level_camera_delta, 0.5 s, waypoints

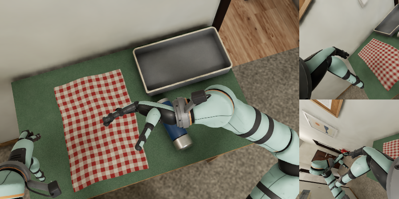R -59 544 123, -70 -17 -70, -70 35 62, 81, tips 13 -10 103, 18 89 104, 3 90 105. L -263 646 87, 0 100 0, 28 0 -96, 81, tips 13 10 103, 18 -89 104, 3 -90 105. Camera 1041, -1 94 33, 100 1 0

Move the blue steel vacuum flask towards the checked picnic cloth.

R496500623345509537500t500500500i500500500m500500500 L500500500500500500500
